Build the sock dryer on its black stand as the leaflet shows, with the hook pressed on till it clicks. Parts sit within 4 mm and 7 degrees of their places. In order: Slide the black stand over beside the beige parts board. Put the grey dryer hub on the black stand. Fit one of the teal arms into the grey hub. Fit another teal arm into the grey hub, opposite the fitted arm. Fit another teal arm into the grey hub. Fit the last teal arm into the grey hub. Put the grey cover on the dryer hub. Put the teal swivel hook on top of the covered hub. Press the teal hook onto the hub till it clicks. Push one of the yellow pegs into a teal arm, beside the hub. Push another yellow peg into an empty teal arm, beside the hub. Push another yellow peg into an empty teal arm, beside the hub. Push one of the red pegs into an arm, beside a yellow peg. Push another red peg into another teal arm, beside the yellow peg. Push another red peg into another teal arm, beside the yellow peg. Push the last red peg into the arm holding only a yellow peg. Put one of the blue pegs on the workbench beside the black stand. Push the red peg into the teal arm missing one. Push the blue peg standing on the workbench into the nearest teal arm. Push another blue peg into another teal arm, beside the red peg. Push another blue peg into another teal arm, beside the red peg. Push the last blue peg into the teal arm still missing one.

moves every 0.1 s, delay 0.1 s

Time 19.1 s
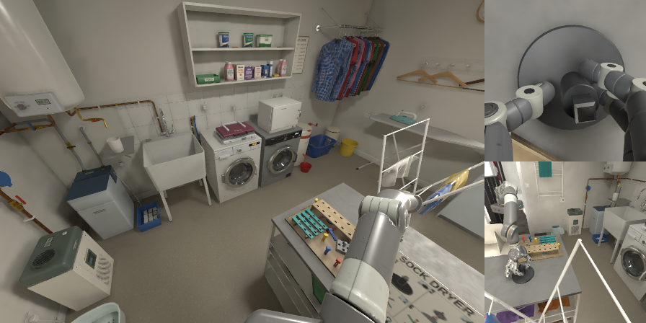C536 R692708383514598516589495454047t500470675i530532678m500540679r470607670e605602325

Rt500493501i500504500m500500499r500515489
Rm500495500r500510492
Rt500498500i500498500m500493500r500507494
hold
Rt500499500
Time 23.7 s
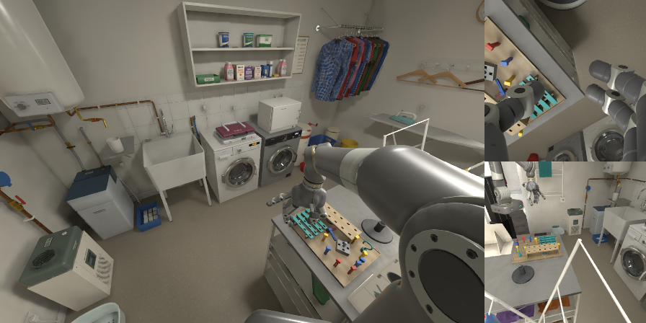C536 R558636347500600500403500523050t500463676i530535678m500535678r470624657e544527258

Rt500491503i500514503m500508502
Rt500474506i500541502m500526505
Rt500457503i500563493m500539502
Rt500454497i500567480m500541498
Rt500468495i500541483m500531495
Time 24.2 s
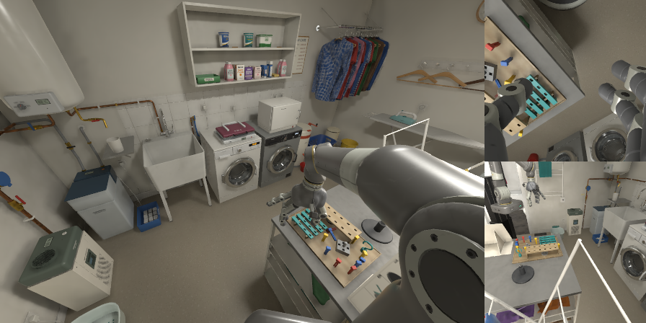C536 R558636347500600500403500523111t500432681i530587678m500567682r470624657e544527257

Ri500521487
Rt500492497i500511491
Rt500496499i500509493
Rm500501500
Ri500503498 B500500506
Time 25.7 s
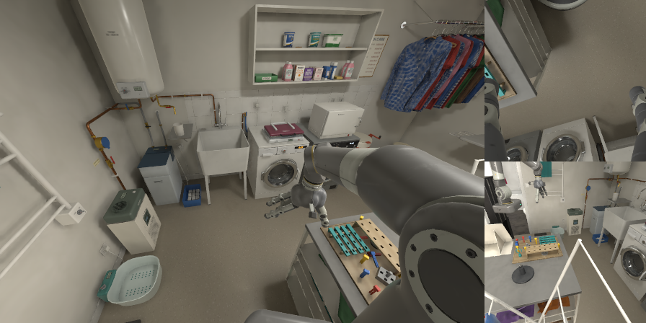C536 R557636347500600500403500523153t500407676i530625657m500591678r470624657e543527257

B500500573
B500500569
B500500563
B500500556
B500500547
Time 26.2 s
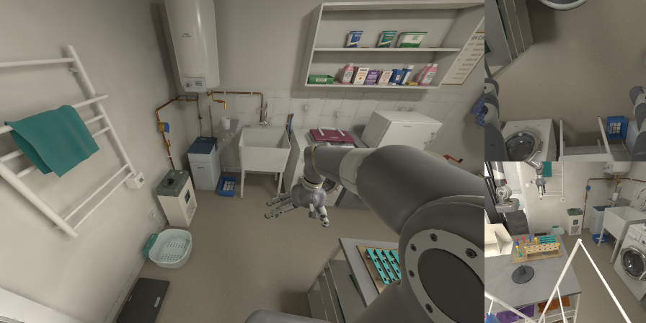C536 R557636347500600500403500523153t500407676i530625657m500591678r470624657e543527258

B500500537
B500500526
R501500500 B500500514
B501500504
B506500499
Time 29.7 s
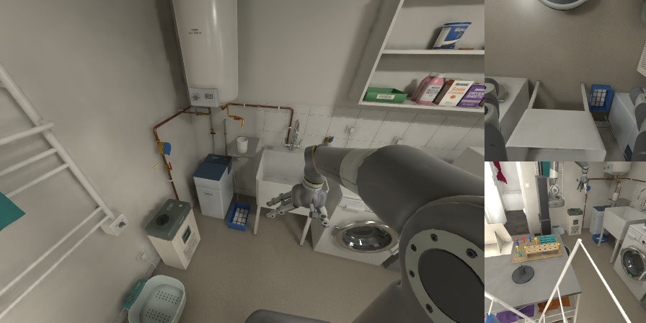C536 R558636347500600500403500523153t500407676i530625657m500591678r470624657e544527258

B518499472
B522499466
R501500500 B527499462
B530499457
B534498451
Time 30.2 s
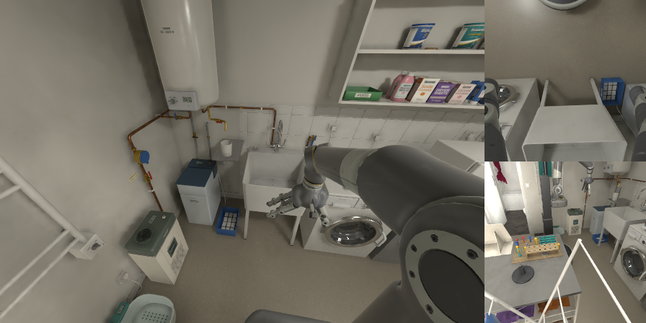C536 R558636347500600500403500523153t500407676i530625657m500591678r470624657e544527259

R501500500 B537498445
B540498442
B543497437
B546497433
B548497431
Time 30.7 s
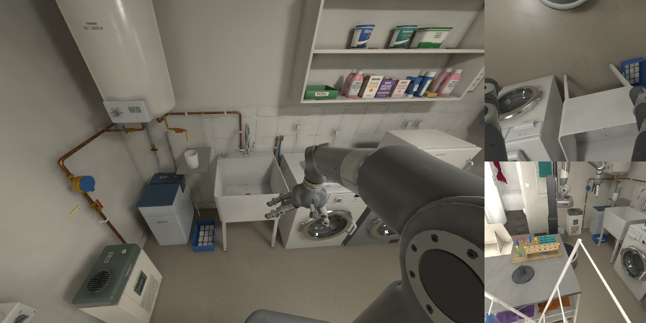C536 R558636347500600500403500523153t500407676i530625657m500591678r470624657e544527257

R501500500 B550496427
B552496424
B554496424
B555496421
B555496419
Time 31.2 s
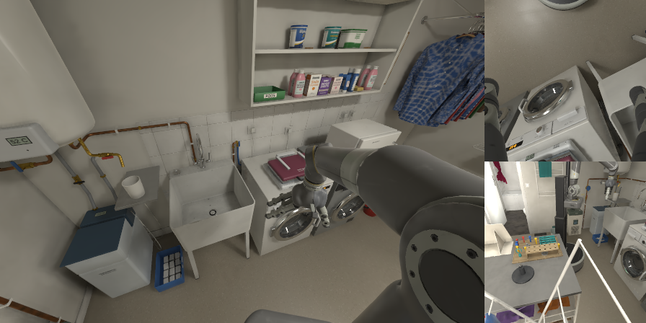C536 R558636347500600500403500523153t500407676i530625657m500591678r470624657e545527260

B555495419
B556495418
B556495420
B556495420
B555495421
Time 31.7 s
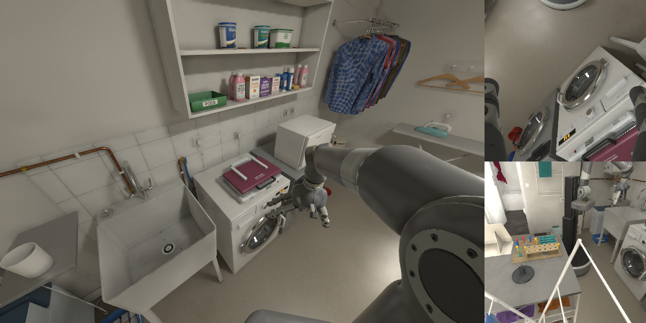C536 R558636347500600500403500523153t500407676i530625657m500591678r470624657e545527260

B553496423
B552496426
B550496427
B548496430
B546496434
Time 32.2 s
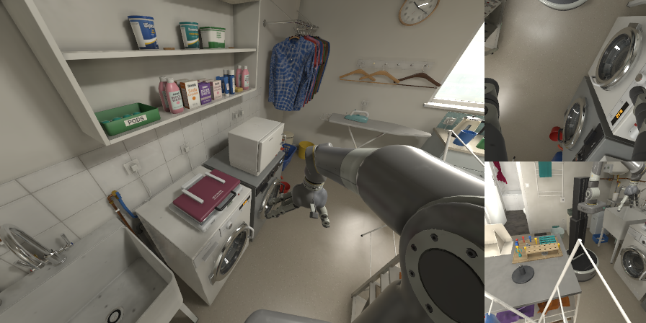C536 R558636347500600500403500523153t500407676i530625657m500591678r470624657e545527260

B543497438
B540497443
B537497447
B534498453
B530498460
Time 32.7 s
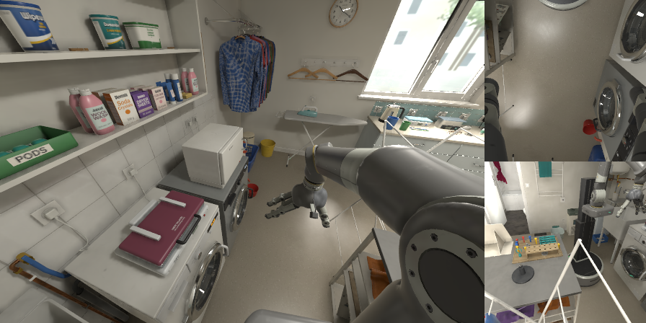C536 R558636347500600500403500523153t500407676i530625657m500591678r470624657e544527259

B526498464
B522498471
R499500499 B519499478
B515499483
B510499487
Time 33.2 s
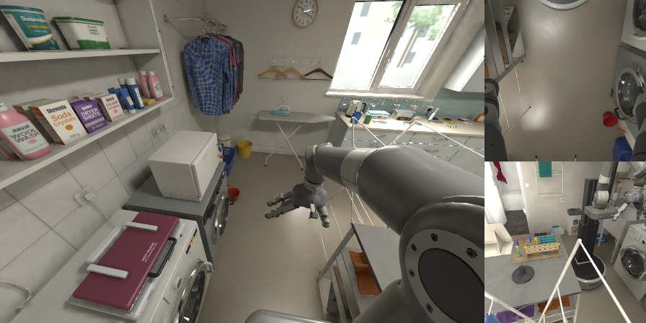C536 R558636347500600500403500523153t500407676i530625657m500591678r470624657e544527258

B506499492
B503499496
B508499498
B520499498
R501501503 B534499503
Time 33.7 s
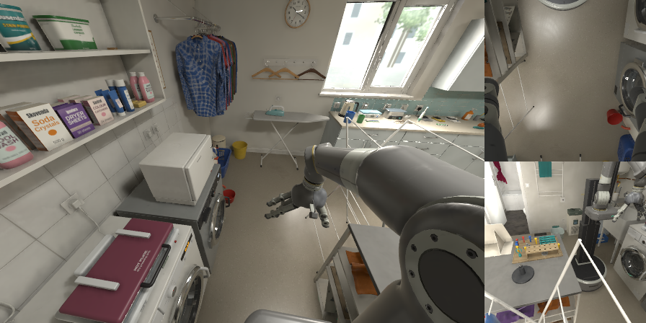C536 R558635347500600500403500523153t500407676i530625657m500591678r470624657e544527260

B545500508
B553500510
B558501509
B559501509
B558501507
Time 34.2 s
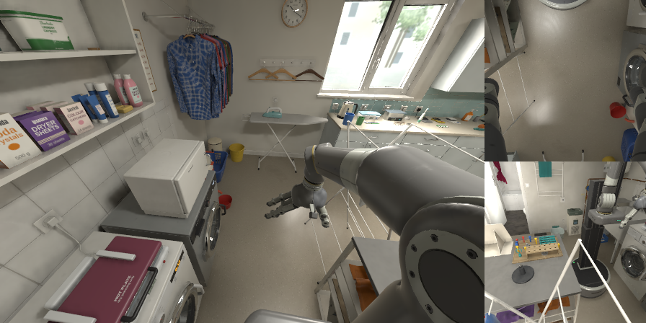C536 R558636347500600500403500523153t500407676i530625657m500591678r470624657e544527261

B553502506
B545502506
B534502503
B521502501
hold
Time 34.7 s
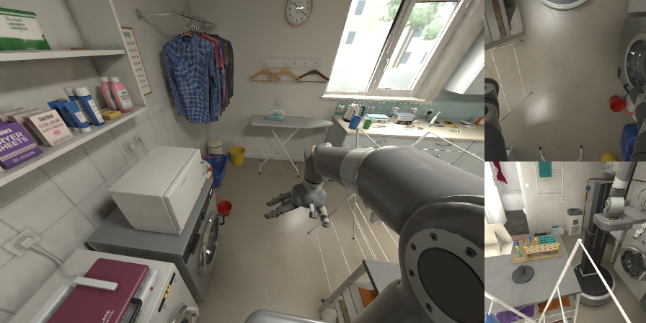C536 R558636347500600499403500523153t500407676i530625657m500591678r470624657e544527257

hold
hold
hold
hold
hold
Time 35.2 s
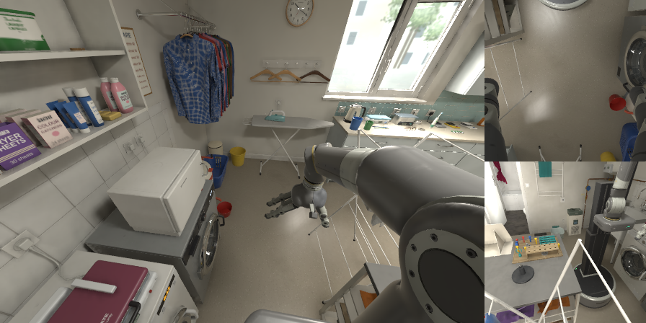C536 R558636347500600500403500523153t500407676i530625657m500591678r470624657e544527257

hold
hold
B500500500
B500500495
B500500483
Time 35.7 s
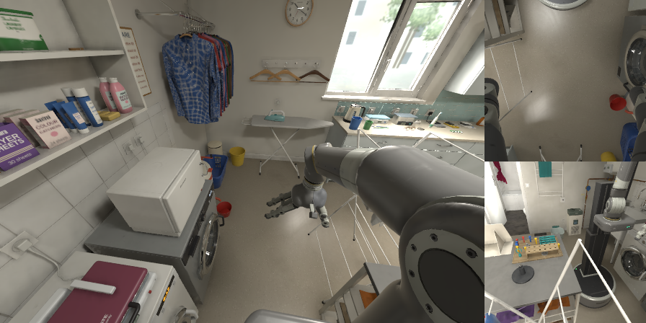C536 R558636347500600500403500523153t500407676i530625657m500591678r470624657e544527257

B500500468
R502500500 B500500453
B500500442
B500500435
B500500433
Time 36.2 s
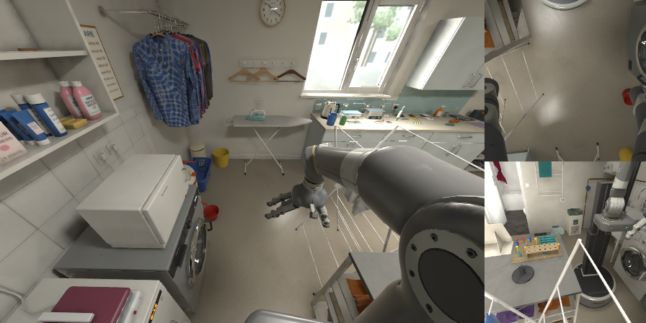C536 R558636347500600500403500523153t500407676i530625657m500591678r470624657e544527257

B500500435
B501500441
B501500451
B500500464
B500500480
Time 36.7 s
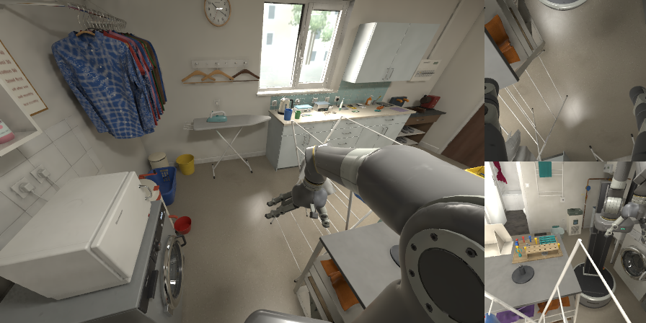C536 R558636347500600500403500523153t500407676i530625657m500591678r470624657e544527257

B501500492
R498500500 B503500490
B506500478
R501500501 B509500464
R502500501 B512500452
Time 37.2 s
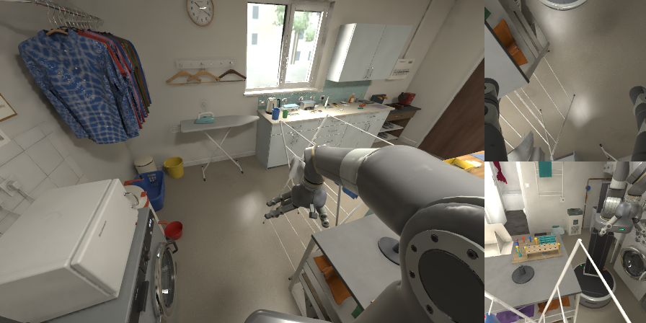C536 R558636347500600500403500523153t500407676i530625657m500591678r470624657e544527258

B515499442
R501500500 B517499434
B518499429
B519499425
B519499423
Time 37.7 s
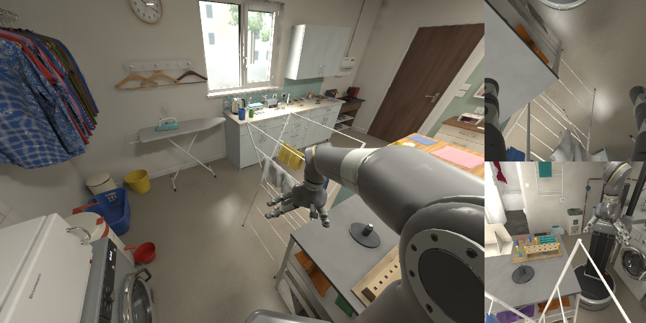C536 R558636347500600500403500523153t500407676i530625657m500591678r470624657e544527258

B519499424
B518499428
B517499433
B515499441
B513499451
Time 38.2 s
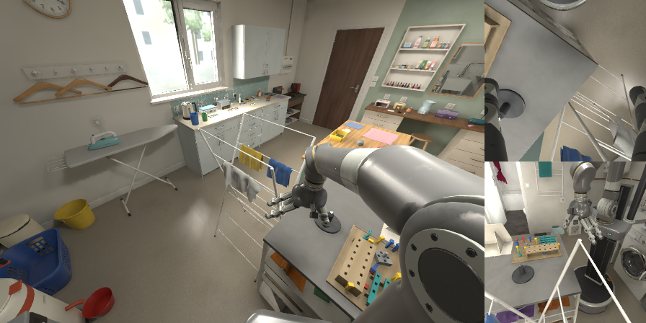C536 R558636347500600500403500523153t500407676i530625657m500591678r470624657e544527258

B510499463
B506500477
R499500499 B503500490
R498500499
hold
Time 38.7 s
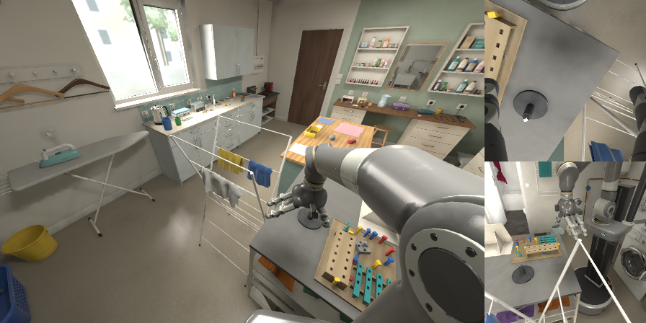C536 R558636347500600500403500523153t500407676i530625657m500591678r470624657e544527258

hold
hold
R512506501500497500500t500507500m500493500 B500500500
R525512503500493501500t500512500m500488500
R539519505500490501500m500489500
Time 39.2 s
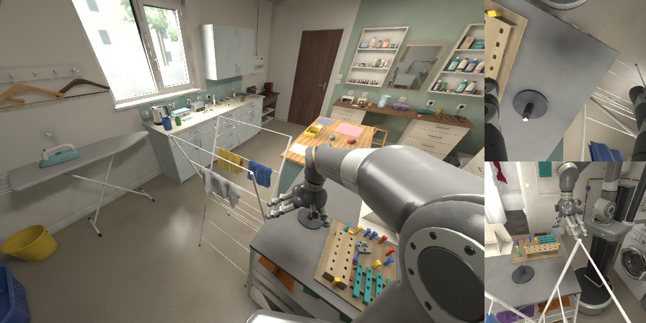C536 R561638347500600500402500520151t500412677i530625657m500586679r470624657e546527260

R549524505500487501500t500509499m500489500
R552526505501486501500t500508499m500489500
R554526506501485501500t500507499m500489499
R555526506501485501500t500506500m500489500
R555526506501486500500t500507500m500488500
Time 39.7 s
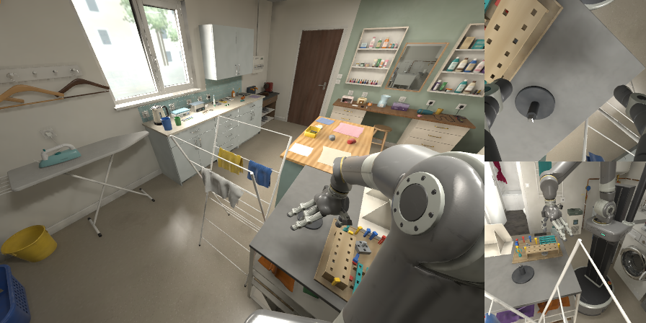C536 R589651350497600499400497493119t500425676i530625657m500567678r470624657e557531276

R554527506500486500500t500507500m500488500
R554527506500485500500t500509500m500488500
R554526506501485500500t500509500m500488500
R552525505501486500500t500509500m500488500
R545522504501488500500t500509500m500488500
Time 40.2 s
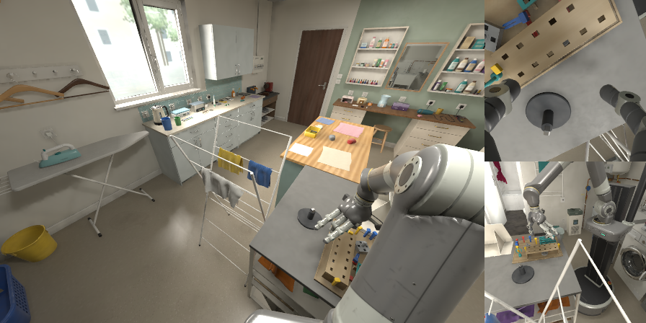C536 R619666353495600498406494465090t500436676i530625657m500549678r470624657e576541291

R536518505500490500500t500510500m500488500e531518509
R532516504500492500500t500510500m500488500e537519499
R533516504500491500500t500510500m500488500e545522489
R535517504501491500500t500511500m500488500e551527484
R536517504501491500500t500511500m500488500e553532480
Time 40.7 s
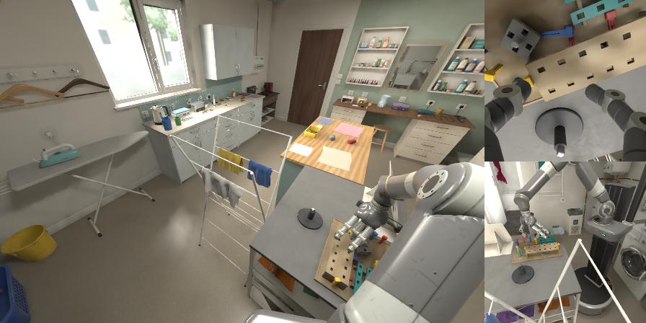C536 R639676355494600496415492448059t500449676i530625657m500531678r470624657e600554290

R532516504500491500500t500512500m500495500e550535479
R527514503500493500500t500512500m500495500e544536479
R523513503500494500500t500513500e541540477
R519513502501495499500t500513500e534539480
R513515501e520526490
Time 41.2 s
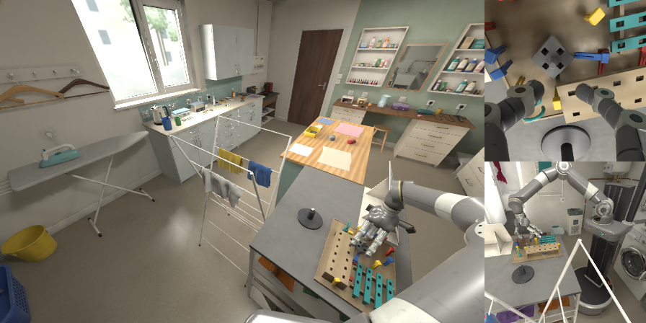C536 R655685357494600495424492436032t500466676i530625657m500522678r470624657e624575279

R505516501500499500500t500508498i500497502m500488496r500498502e509515499
R500514501t500504500i500500499m500500499r500501500
R500509500t500508498i500499501m500492497r500499501
Rt500502500i500502498m500506502r500500499
hold
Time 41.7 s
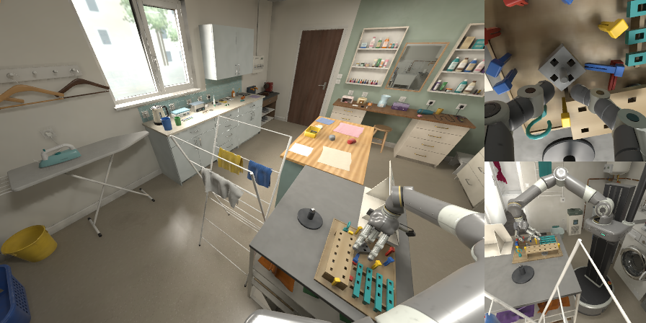C536 R657692357494600495425492434014t500478675i530624658m500515676r470622659e626580279

R499500500r500504496
Rr500503497
R500504500r500503497
R499512500
R499518500r500503497
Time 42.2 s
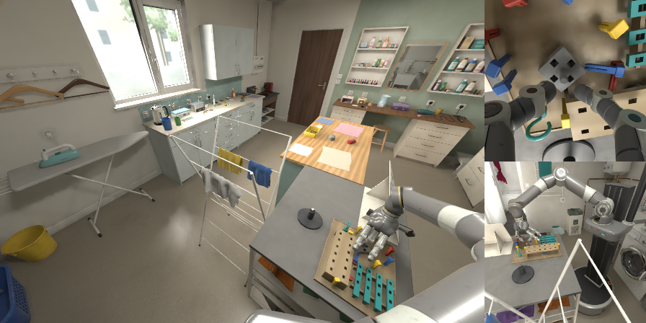C536 R657693357494600495425492434021t500477675i530624657m500521678r470619662e627581280

R500520500r500506495
R500518500
R499514500r500505496
R499509500r500503497
hold
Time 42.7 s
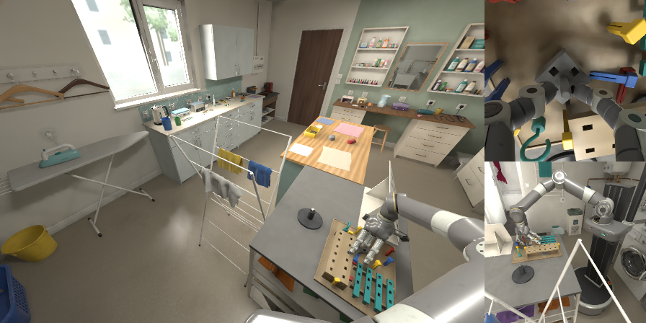C536 R657703357494600495425492434021t500477675i530624657m500521678r470624658e629586281

hold
hold
hold
Rt500503500m500496500
Rt500504500m500495500
Rm500495500
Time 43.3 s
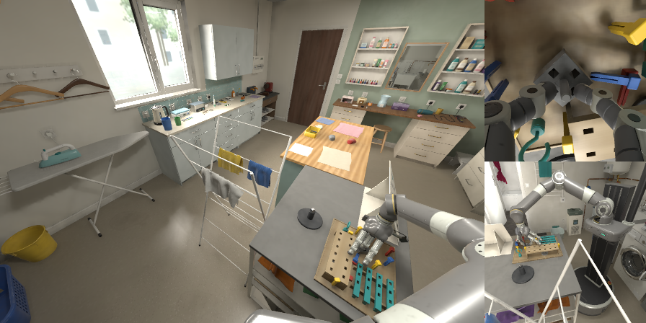C536 R657703357494600495425492434016t500479675i530624657m500518678r470625657e629586281

Rt500504500m500495500
Rt500504500m500495500
Rt500504500m500495500
Rt500501500m500497499
Rt500505498i500498502m500490496r500496504
Rt500509496i500495504m500484492r500493506
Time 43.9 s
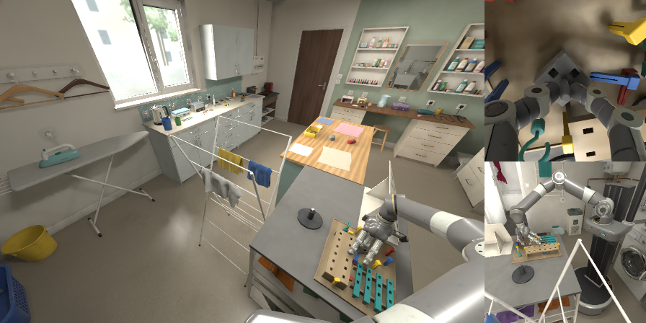C536 R657703357494600495425492434008t500482676i530623657m500513678r470623658e629586281

Rt500510496i500492506m500483492r500493506
Rt500511495i500492506m500482492r500492506
R500498500t500511496i500492506m500483493r500492506
R500494500i500492505r500492506
R500485500i500492505r500492505
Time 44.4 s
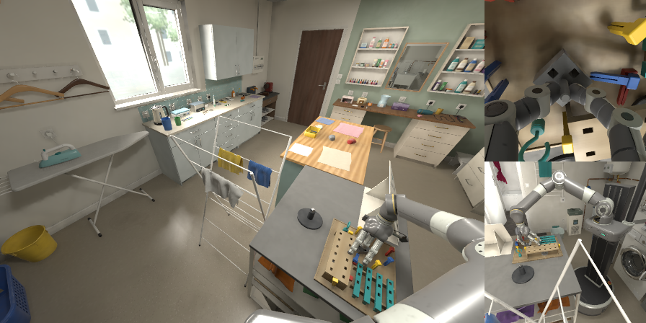C536 R657701357494600495425492434006t500483675i530611666m500513678r470611668e628585281

R500475500i500493505r500492505
R500468500i500495503r500492505e494485493
R499465501500502500500i500494504r500492505e494485492
R495463504500510500500i500493504e492483495
R489463510500518500500
